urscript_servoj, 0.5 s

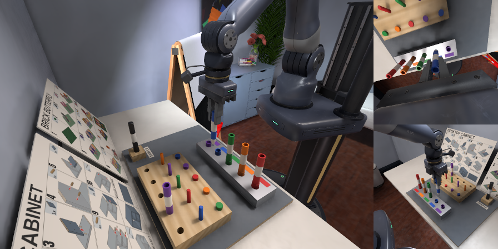R joints -23 31 93 0 55 3, 450 168 189, 1 0 -100, 35 -94 0, 17. Torso joints 546. Base. Camera 613 640 471, -14 -84 -52, -98 18 -3
servoj([-0.4062, 0.5452, 1.6288, -0.0003, 0.9619, 0.0537])
rq_move(215)
set_torso([0.546])
set_base([0.000, 0.000, 0.0000])

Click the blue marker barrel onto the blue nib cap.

servoj([-0.4186, 0.5425, 1.7059, -0.0007, 0.8902, 0.0754])
rq_move(255)
set_base([0.000, 0.000, 0.0001])
